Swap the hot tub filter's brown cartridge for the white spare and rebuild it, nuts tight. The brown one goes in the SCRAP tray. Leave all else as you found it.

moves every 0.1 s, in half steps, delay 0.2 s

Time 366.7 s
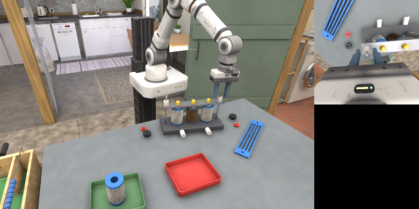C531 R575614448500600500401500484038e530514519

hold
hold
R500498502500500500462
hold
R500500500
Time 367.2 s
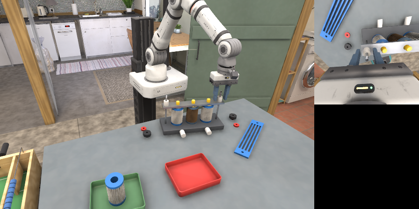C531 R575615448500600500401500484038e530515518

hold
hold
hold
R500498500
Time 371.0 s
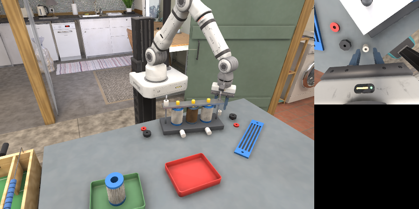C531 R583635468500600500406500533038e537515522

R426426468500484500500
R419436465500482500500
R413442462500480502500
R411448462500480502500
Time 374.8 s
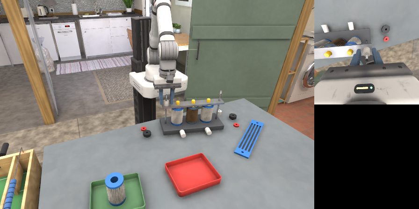C531 R514615438500600500401500484025e505510518

hold
R500490500
R500472500
R500450502
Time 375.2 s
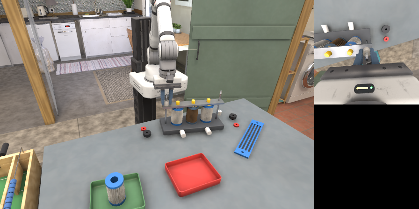C531 R514614438500600500401500484021e505509519

R500434502
R498432498
R495446494
R484472479
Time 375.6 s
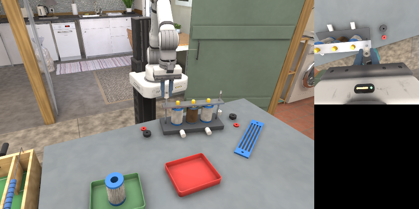C531 R513602438500600500401500484021e505507523

R468502457
R455530440
R449548433
R451560434
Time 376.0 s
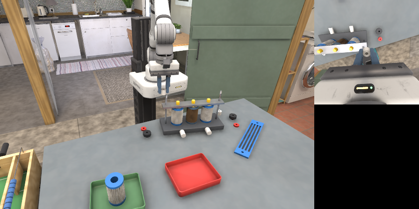C531 R507601429500600500401501484021e503510517

R455570438
R460580446
R468590457
R476596470
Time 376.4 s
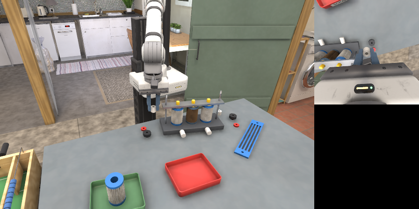C531 R497616416500600501401501484021e499521502

R486602481
R493596491
R498584496
R500564500
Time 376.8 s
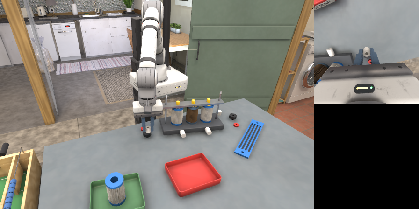C531 R494637411500600500401500484021e497531491

R502542502500498500500
R500522502
R500510500
R500506500
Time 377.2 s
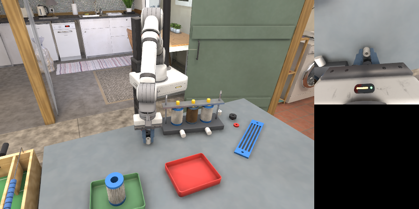C531 R494648411500600500401500484021e497535487

hold
hold
R500502500500500500517
hold
hold
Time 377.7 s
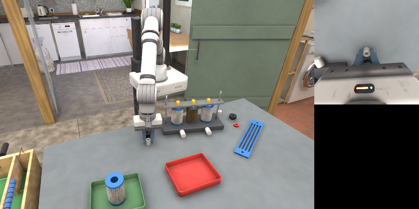C531 R494648411500600500401500484021e497535487

hold
hold
hold
R500488500
R500470500
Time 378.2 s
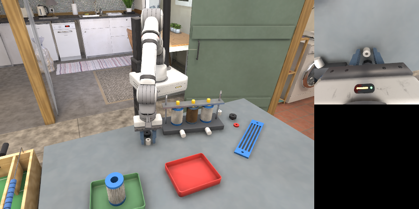C531 R494649411500600500401500484038e497535487

R504446502500494500500
R507422507500482500500
R517408513500468500500
R532406521500454500500
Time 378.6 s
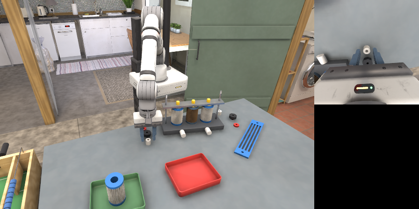C531 R494640411500600500402500480038e498530492

R548412528500444500518
R559420535502434500500
R567430542502428500500
R572440546502426500500
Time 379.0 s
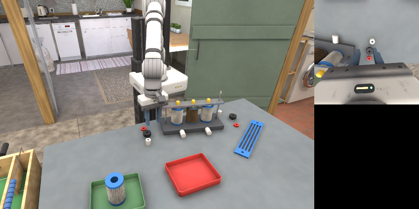C531 R502620416500600499416500446038e502520502

R578446549500424500500
R582452549500424500500
R582456551502428500500
R582456551502434498500
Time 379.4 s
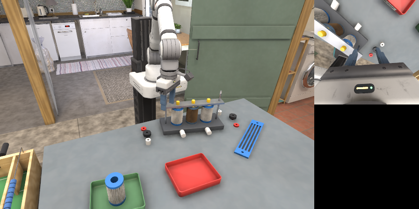C531 R519608427500600499458499409056e508512514

R580458549502444498500
R574464547500456500500
R561476537500468500500
R542490526500482498500
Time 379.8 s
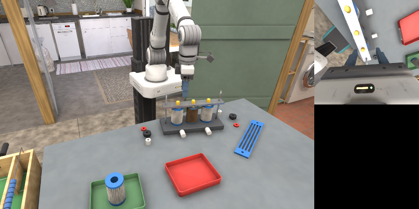C531 R536598437500600500504500400056e513508523

R523502512500492498500
R510510505
R502512502
R498508500
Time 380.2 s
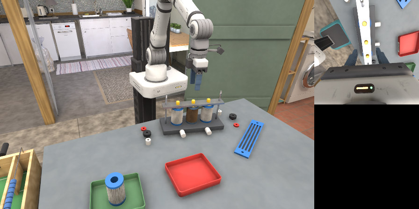C531 R544597442500600499516499401056e515507526

R498504500
hold
hold
hold
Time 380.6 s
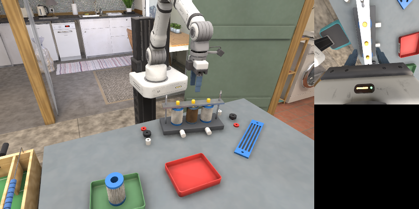C531 R544598442500600500516500401056e515507525

R500520500
R500542500
R500562500
R500570500
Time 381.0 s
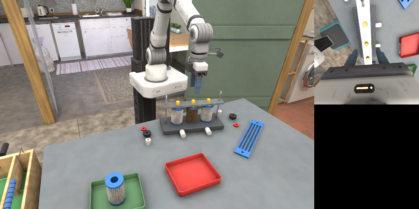C531 R544603442500600500516500401056e515508524

R500562500
R500546500
R500528500
R500514500500500500500
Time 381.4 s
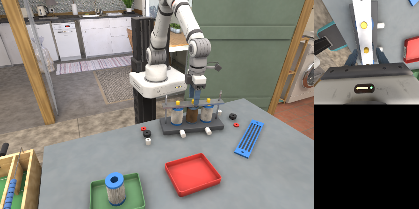C531 R544616442500600500516500401056e517511519

R500506500
hold
hold
R500498502500500500460
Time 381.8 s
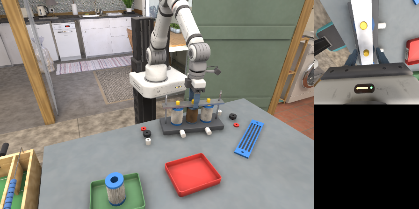C531 R544618442500600500516500401056e517511518

R500498500500500500460
R500500500500500500460
R500500500500500500460
R500500500500500500460
hold
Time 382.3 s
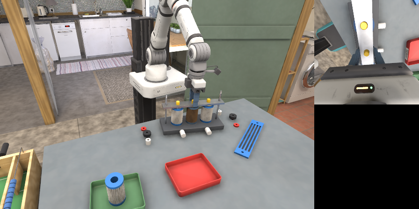C531 R544618442500600500516500401040e517511518

R500492500
R500478500
R500466500
R500460500
R500460500
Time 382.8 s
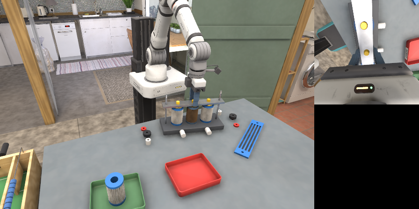C531 R544615442500600500516500401040e517510519

R500458500
R500458500
R500456500
R500454496
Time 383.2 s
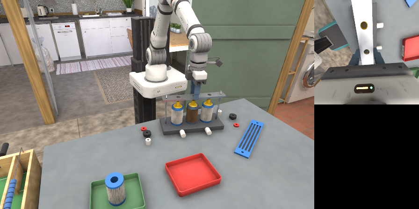C531 R545607442500600500516500401040e516509523

R501452490
R502470476
R506502458
R509536443
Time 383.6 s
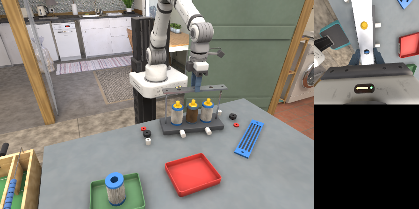C531 R545597441500600500516500401040e515508523

R512562433
R512576433
R512582435
R509584441
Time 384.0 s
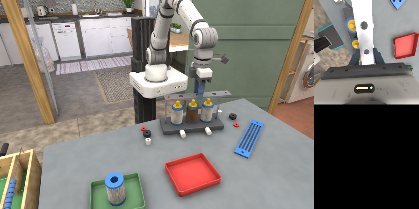C531 R547606428500600501516501401040e519517509

R509588445
R508592453
R507596460
R504590472
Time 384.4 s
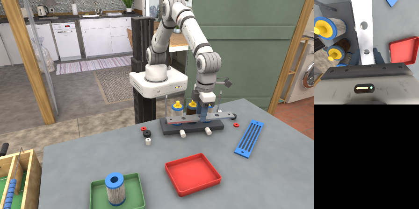C531 R549626415500600500516500401040e523530495

R501580484
R501562494
R500540500
R500520500
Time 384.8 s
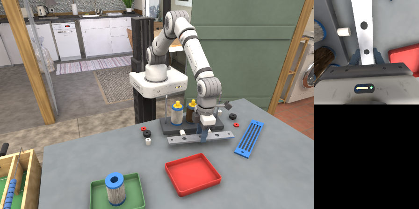C531 R550645410500600500516500401040e525540487

R500510502
hold
hold
R500502500500500500516
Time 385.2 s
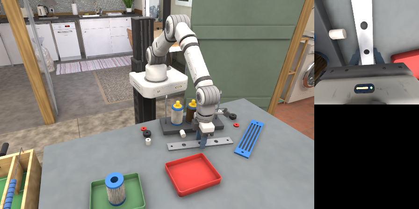C531 R550649410500600500516500401040e525542486

hold
R500500500
R500496500
R498480500
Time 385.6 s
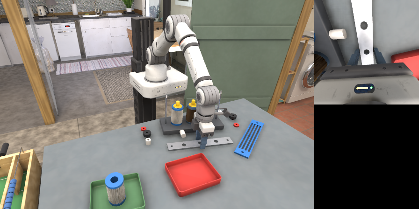C531 R550649410500600500516500401054e525542486

R494464496500504498500
R476452480501512494500
R455448464501522490500
R438452451501534486500
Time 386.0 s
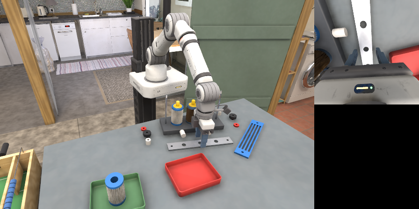C531 R548643408502600500512500401056e523539487

R431458442500544482516
R427464436498550480500
R424468431494556477500
R424472431490562475500
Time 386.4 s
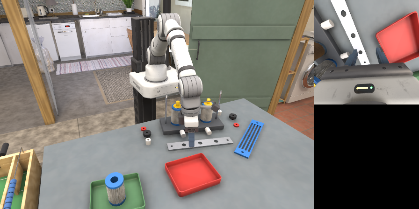C531 R533633396514599497481500402056e512541484

R422472429488566475500
R420470427484566477500
R420470425480568478500
R418470425478570480500
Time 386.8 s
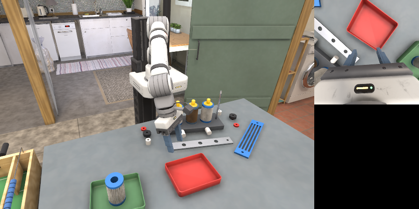C531 R516627380527594479437500422069e500543481

R416470427475568484500
R414470426473566488500
R412470426475562492500
R412472428476558496500
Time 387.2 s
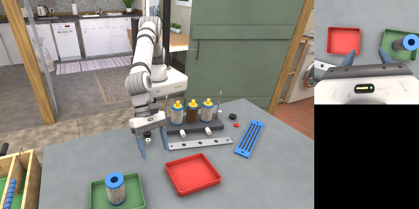C531 R498620364520584450407501463072e493543482

R412474428476552498500
R413476432480544500500
R419484437484536503500
R438498451488524503500
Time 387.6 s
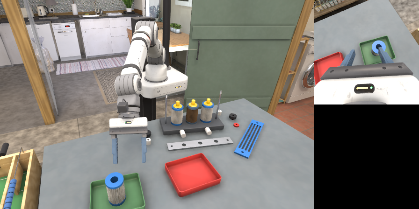C531 R478615348500575434400501501072e490550478

R461510469494514503500
R479514484
R495516494498502502500
R500512500
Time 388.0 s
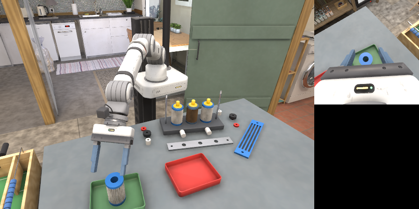C531 R469616341490571431401500514072e487561473

hold
R502500500
hold
hold
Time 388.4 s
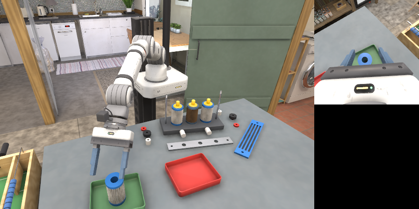C531 R469617341490571430401500514072e487561473

hold
R503492508500514500500
R509486513500530500500
R515484515500536500500
R513496515500532500500
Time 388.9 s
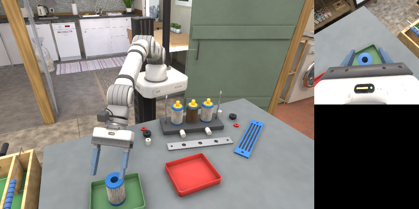C531 R469617342485571431402500521072e490559474

R505506508500520500500
R502512502
R498512500
R498506500
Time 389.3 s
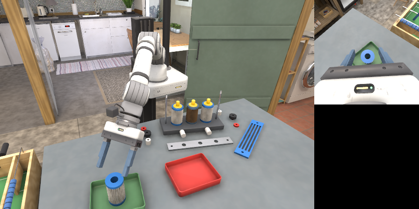C531 R472616344472571435408500539072e494558473

hold
hold
R500500500
hold
hold
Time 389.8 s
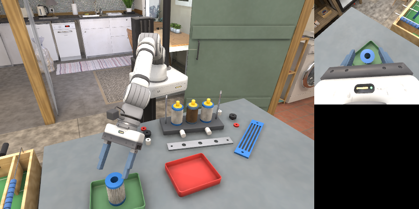C531 R471618344472571435408500539072e494559473

R500518502
R500536502
R500548500
R500550500
R500542500
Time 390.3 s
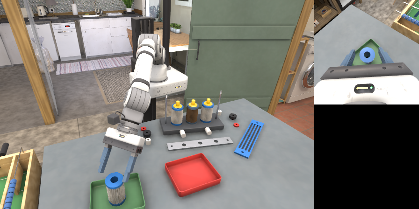C531 R471624344472571435408500539072e494561473

R500526500
R500512502
R500504502
hold
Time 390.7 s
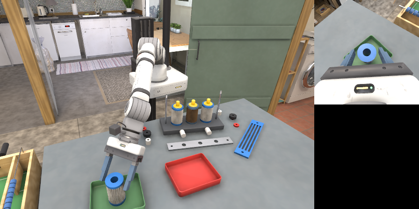C531 R471631344472571435408500539072e494563472

R500500500500500500460
R500500500500500500460
R500500500500500500460
R500498500500500500460
R500498500500500500460
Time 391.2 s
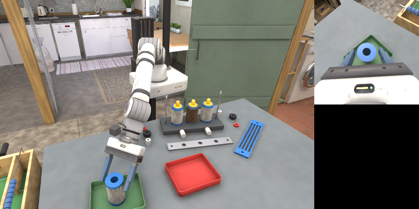C531 R471631344472571435408500539064e494563471

R500498500500500500490
R500496502500500500490
R500480502500500500490
R503462506
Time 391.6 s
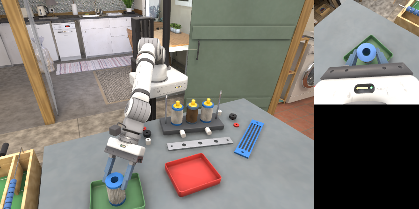C531 R471631344472571435408500539052e494563472

R516448527500506500500
R530442549500512500500
R544450570500520500500
R551468585500528500500
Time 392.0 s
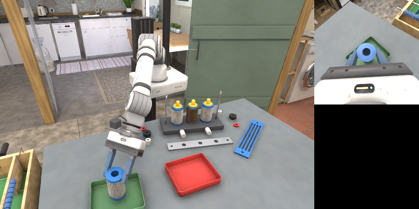C531 R474623348471571436409500542052e496552476

R554484591500534502500
R554490593500536502500
R554500593500536500500
R554508593500534500500
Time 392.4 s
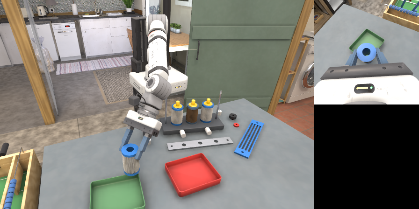C531 R485616366458570443420500560052e506537486

R553522587502530500500
R550536577502524500500
R534552553500516500500
R516560527500508500500
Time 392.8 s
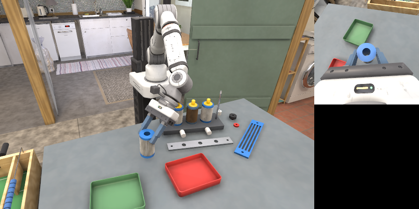C531 R496619385446570454436500577052e514531492

R505552510
R502534502
R500518502
R500508500
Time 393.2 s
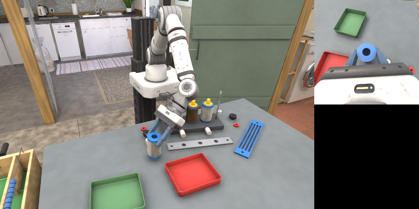C531 R500630391443570457440500580052e517534489

hold
hold
R500500500500500500520
hold
hold
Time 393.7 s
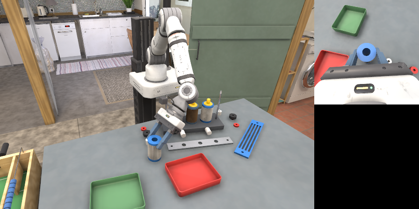C531 R500632391443571457440500580052e517535489

hold
hold
hold
R498496502
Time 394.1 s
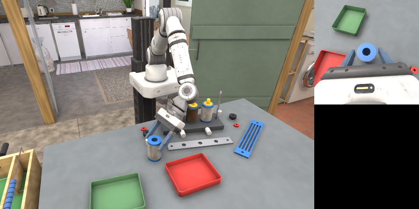C531 R500632391443571457440500580072e517535489

R498480502
R502462502500498498500
R509442507502488496500
R517432513506472495500
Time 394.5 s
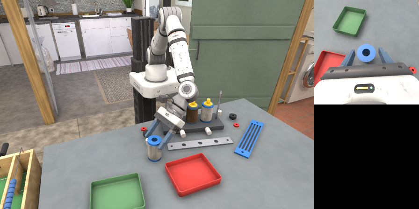C531 R500628391444571457439500579072e516533491

R534432529513448489500
R549444542517432487462
R548458544517432489500
R543474538517440491500
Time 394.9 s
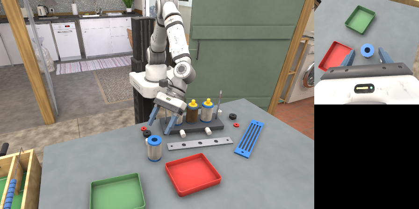C531 R507614397466578447416499554069e512519505

R537482533519444494500
R537484533518444496500
R535484533518442498500
R535486535518442498500
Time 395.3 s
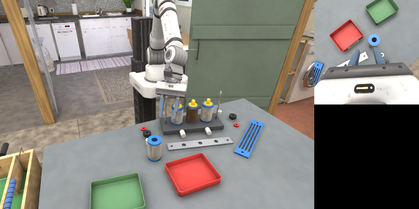C531 R515609404492585448401499513034e508512515

R541484542520434500500
R544482550524424504500
R546482554523416508500
R544482554523414512500
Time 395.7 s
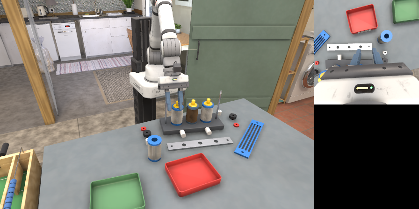C531 R523605413513592463407499464034e506510518

R543482556521414516500
R543484560518414520500
R543486564516414521500
R545488564512416523500
